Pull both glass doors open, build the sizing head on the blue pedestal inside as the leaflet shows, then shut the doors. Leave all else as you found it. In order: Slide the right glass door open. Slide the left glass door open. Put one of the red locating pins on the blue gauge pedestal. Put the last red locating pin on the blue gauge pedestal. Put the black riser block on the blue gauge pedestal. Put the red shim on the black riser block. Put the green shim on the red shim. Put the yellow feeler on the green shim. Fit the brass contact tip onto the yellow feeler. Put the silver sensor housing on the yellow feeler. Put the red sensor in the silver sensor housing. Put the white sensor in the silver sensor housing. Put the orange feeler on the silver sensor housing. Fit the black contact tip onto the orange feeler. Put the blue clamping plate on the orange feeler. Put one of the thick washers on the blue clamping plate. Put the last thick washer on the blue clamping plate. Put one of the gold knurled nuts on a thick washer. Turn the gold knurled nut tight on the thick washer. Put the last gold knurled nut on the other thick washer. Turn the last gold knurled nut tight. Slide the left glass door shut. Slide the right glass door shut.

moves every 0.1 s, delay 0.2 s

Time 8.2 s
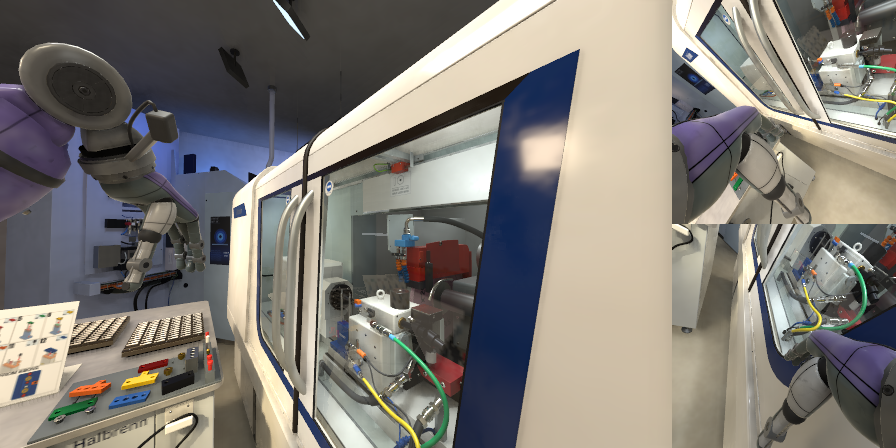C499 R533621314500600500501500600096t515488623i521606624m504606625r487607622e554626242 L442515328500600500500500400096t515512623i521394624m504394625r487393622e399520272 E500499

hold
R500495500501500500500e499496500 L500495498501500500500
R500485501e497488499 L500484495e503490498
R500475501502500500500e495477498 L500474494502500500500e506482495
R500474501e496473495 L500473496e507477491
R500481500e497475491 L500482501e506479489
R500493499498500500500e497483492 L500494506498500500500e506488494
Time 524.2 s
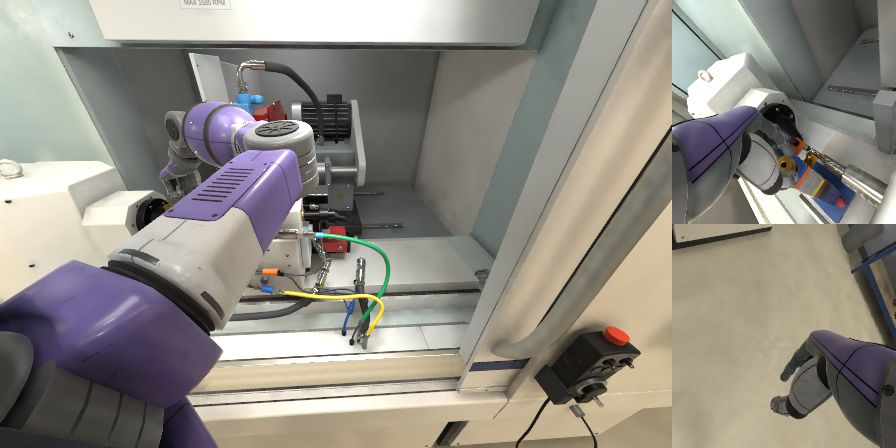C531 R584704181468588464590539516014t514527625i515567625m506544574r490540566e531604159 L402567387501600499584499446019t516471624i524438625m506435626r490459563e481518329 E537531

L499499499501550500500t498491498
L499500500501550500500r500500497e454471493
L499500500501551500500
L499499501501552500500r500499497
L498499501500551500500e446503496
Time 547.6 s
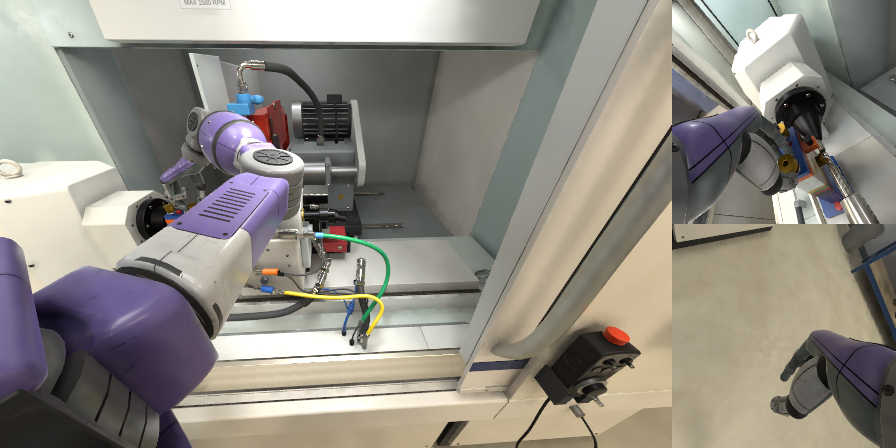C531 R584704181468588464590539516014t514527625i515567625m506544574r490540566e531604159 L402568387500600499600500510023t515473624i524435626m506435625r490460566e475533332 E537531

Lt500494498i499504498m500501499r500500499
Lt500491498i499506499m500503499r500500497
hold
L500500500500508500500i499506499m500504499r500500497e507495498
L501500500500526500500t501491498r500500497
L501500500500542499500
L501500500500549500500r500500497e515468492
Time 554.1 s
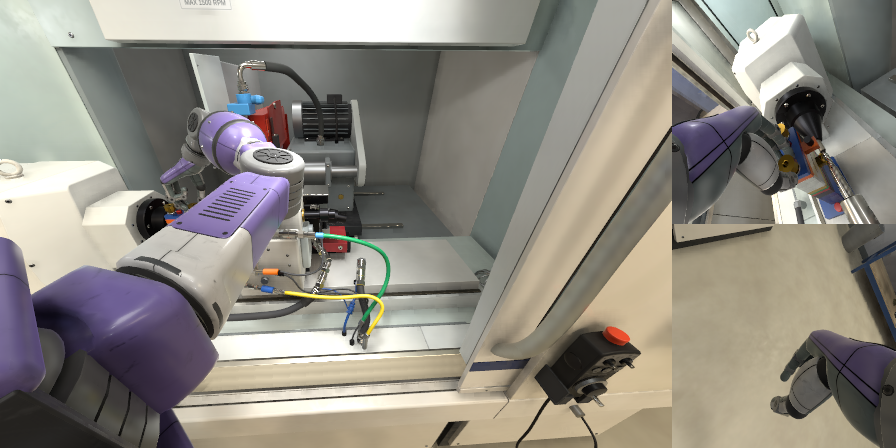C531 R584704181468588464590539516014t514527625i515567625m506544574r490540566e531604159 L402568387500600500599500510020t515471624i524436626m507436625r490460565e476532332 E537531

L500500501500528499500r500500497
L501500500500544499500t501491498
L501500500500549500500t501490498i499506498r500500497
L501500500500550501500t501489497i499507498m499505498e501457492
L500500500500549501500r500499497
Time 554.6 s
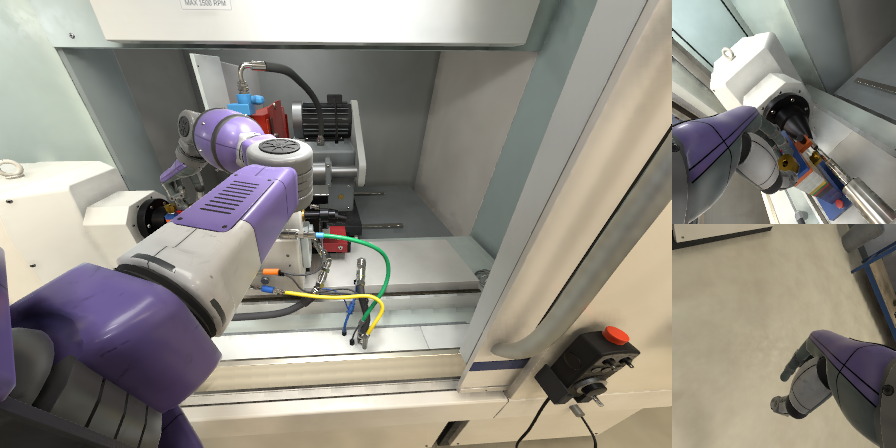C531 R584704182468588464590539516014t514527625i515567625m506544574r490540566e531604159 L402568387501600500595499468020t515471624i524436626m507436625r490460561e482524330 E537531

L500500500500550500500
L500500500500550500500r500499498
L500500500500551500500e455473494
L500500500500552500500
L500500500500551500500r500499499
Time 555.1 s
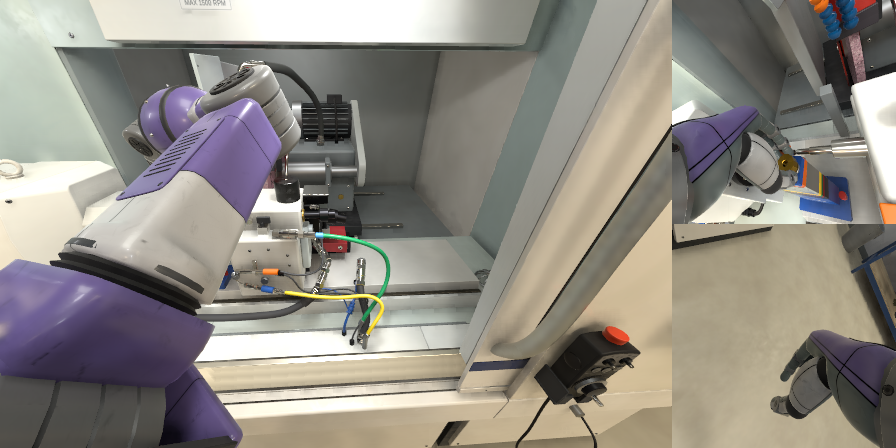C531 R584704181468588464590539516014t514527625i515567625m506544574r490540566e531604159 L402568387500600499536500407019t515471624i523437626m506436625r490459557e467504327 E537531

L500500500500552500500e446503496
L500499500500551500500
L500499500501547499500
L500500500500543499500
L501500500500528500500
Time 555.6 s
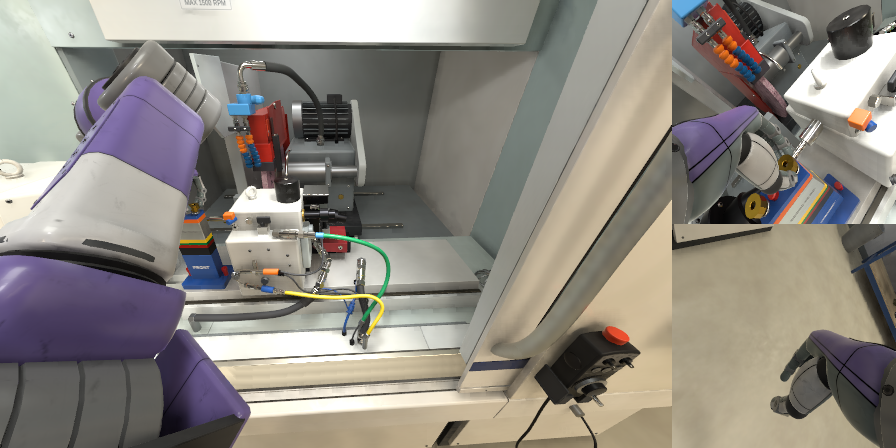C531 R584704182468588464590539516014t514527625i515567625m506544574r490540566e531604159 L402569387499600500449499414019t516471624i523437626m505437625r490458556e441507325 E537531

L500499500500511500500
L501499500t499489498r500499500
hold
hold
hold
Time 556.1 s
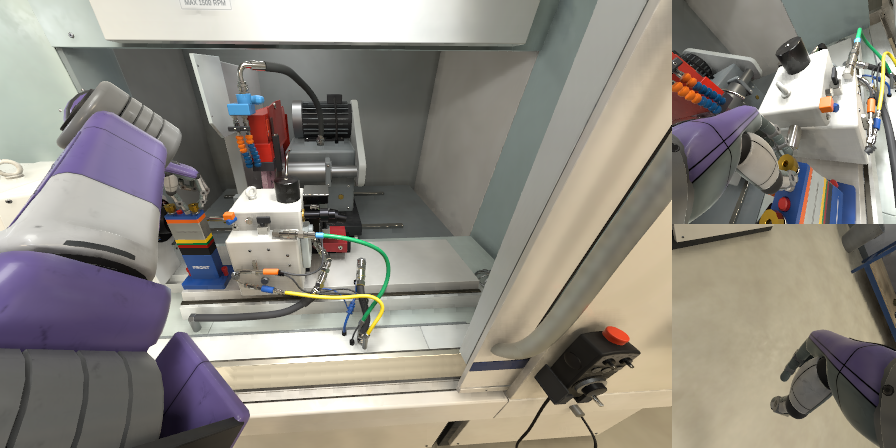C531 R584704181468588464590539516014t514527625i515567625m506544574r490540566e531604159 L402569387500600500424500435019t515472625i523437626m505437625r490457556e433513324 E537531

Lt500494498i500503499m500502499
L500500500t500499500i500501500m500501500
Lt500501500i500499500m500499500
Lt500501500i500498500m500498500
Lt500502500i500498500m500497500
Lt500502500i500497500m500497500
Lt500506500i500493500m500494500r500502503
Lt500504500r500503506
Lr500503507
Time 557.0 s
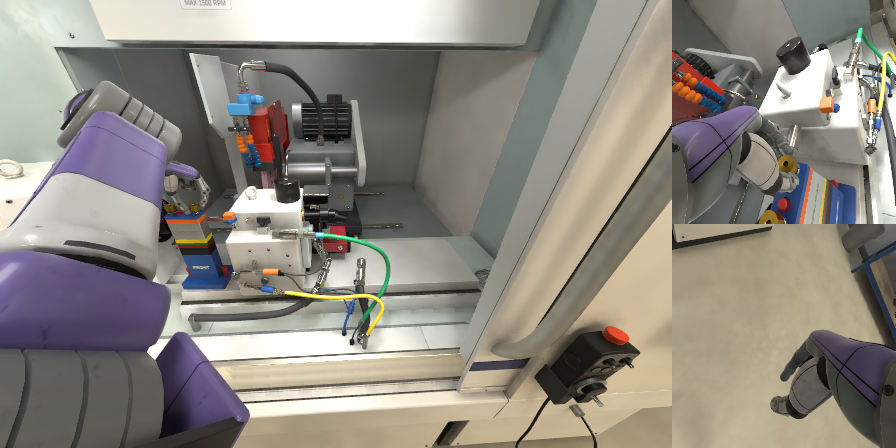C531 R584704181468588464590539516014t514527625i515567625m506544574r490540566e531604159 L402569387500600500424500435028t515476625i524432626m506432625r490457556e433513324 E537531

Lt500500499m501499500r500501506
Lr500500504
hold
L500500500500492500500i500501499
L500500500500475500500r500500501e527478502
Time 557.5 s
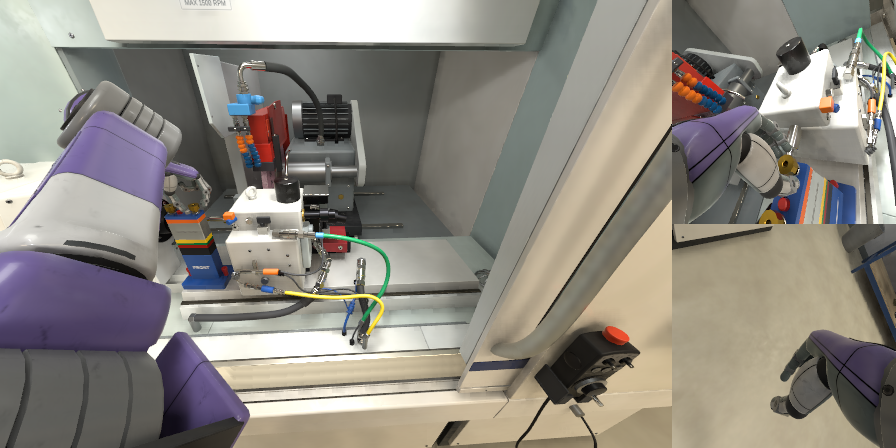C531 R584704181468588464590539516014t514527625i515567625m506544574r490540566e531604159 L402569387500600500424500435034t515478624i524428626m506429625r490460565e433513324 E537531

L501500501500460500500
L501499500500452500500
L500499499500451501500e553484503
L500500500500449501500
L500500500500449501500e553501503
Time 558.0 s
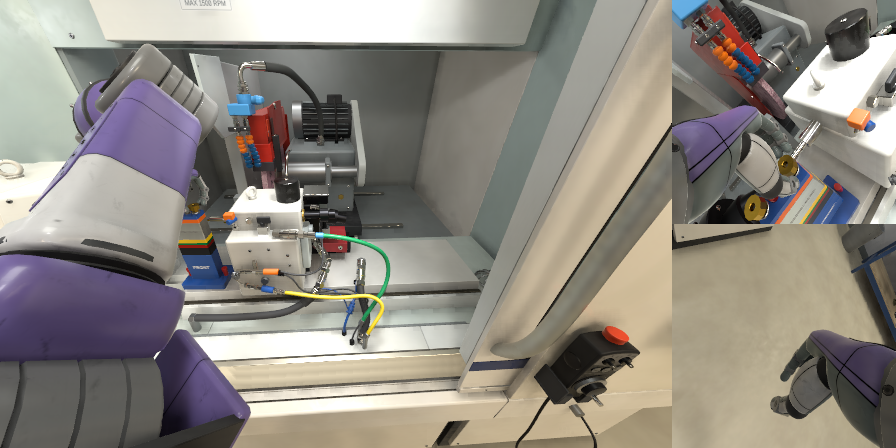C531 R584704181468588464590539516014t514527625i515567625m506544574r490540566e531604159 L402569387500600500480500402034t515478624i524429625m507429625r490460566e453503326 E537531

L500500500500450501500
L500500500500450500500
L500500501500450500500
L500500502499450501500
L500500502499451501500e520554509
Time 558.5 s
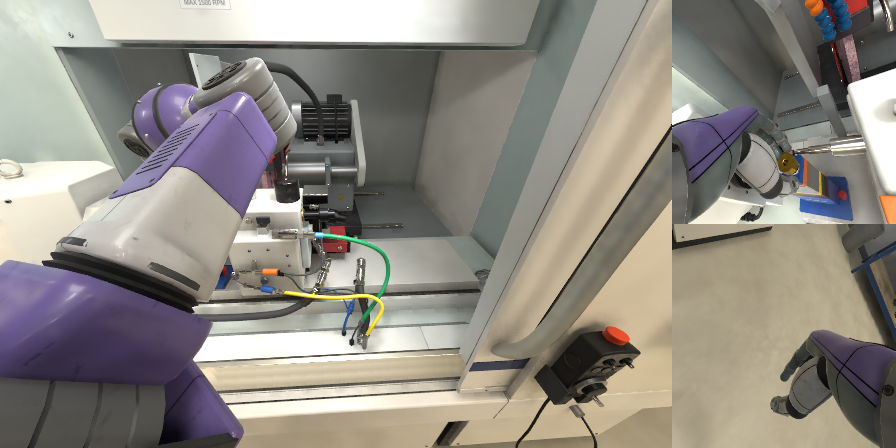C531 R583704181468588464590539516014t514527625i515567625m506544574r490540566e531604159 L401568386501600500564499423034t515478624i524429625m507429625r490460566e477510328 E537531

L501501501500449500500
L501501500500449500500
L499500500500453501500
L498500500500470501500
L499501500
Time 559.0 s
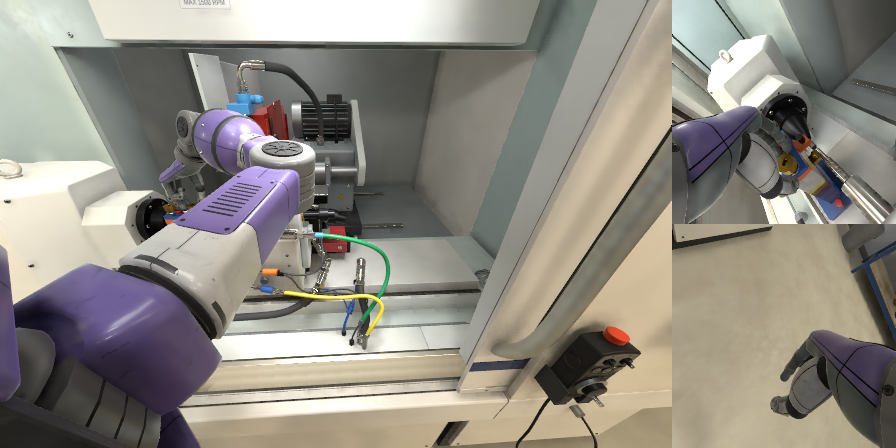C531 R583704181468588464590539516014t514527625i515567625m506544574r490540566e531604159 L402568387500600500600500499034t515478624i524429625m507429625r490460566e478532332 E537531

hold
hold
L500500500500500500500t500497500i500502500m500503500
Lt500496500i500504500m500505500
Lm500505500
